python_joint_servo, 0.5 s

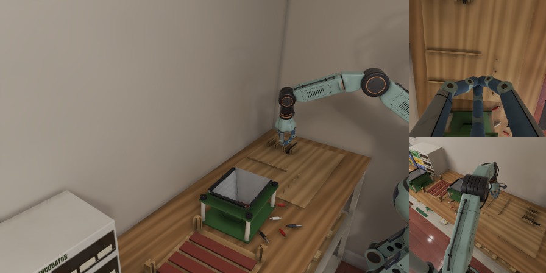R joints -20 45 63 -14 70 -129, 600 160 1021, 2 -21 -98, -90 43 -11, 0, tips 0 -7 146, 6 4 147, -7 4 147. Torso joints 311. Base. Camera 66 1549 1739, 53 -73 -44, -80 -60 2
arm.servo_j([-0.342, 0.791, 1.108, -0.247, 1.224, -2.254])
arm.gripper.move(0.000)
arm.move_thumb(0.000, -0.007, 0.146)
arm.move_index(0.006, 0.004, 0.147)
arm.move_middle(-0.007, 0.004, 0.147)
torso.move(0.311)
base.move(0.000, 0.000, 0.000)

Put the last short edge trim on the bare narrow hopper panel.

arm.servo_j([-0.343, 0.792, 1.107, -0.248, 1.226, -2.253])
arm.move_thumb(0.000, -0.004, 0.145)
arm.move_index(0.002, 0.001, 0.144)
arm.move_middle(-0.001, 0.002, 0.144)
base.move(0.000, -0.020, 0.000)
